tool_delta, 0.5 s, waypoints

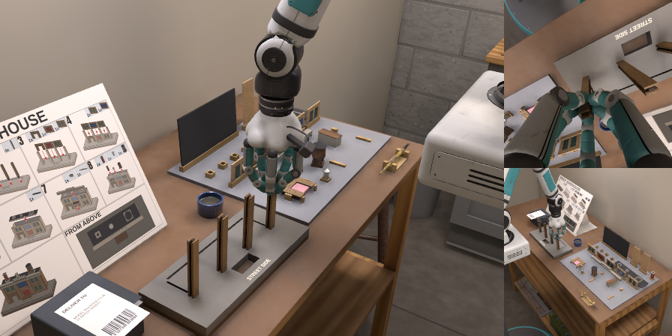R 59 567 939, 0 100 -1, -92 1 39, 8, tips 0 -12 146, 10 -2 146, 7 10 146, -7 9 146, -14 -5 145. Base. Camera 690, 2 49 87, 100 -4 0

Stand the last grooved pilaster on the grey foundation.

R500500500500500500504t500498500i502499500m501502500r499502500l499499501 B500500500
